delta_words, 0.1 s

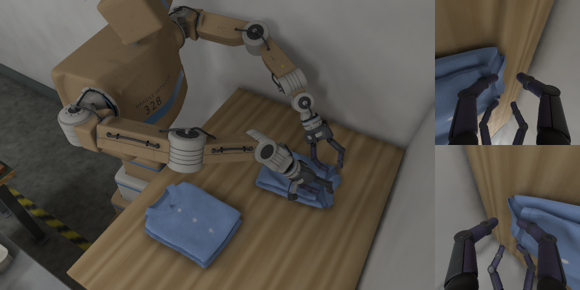R 311 889 607, 72 69 -3, -60 65 46, 32, tips 0 -25 146, 0 24 146. L 364 889 705, 44 70 -56, 71 -66 -26, 32, tips 0 25 146, 0 -24 146. Base. Camera 1744, -1 74 67, 100 2 0

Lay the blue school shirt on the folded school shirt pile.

R left 1 up 2 tipaway 0 open 2t500498500i500502500 L left 1 up 2 away 1 tipaway 0 open 2t500502500i500498500 B500500500
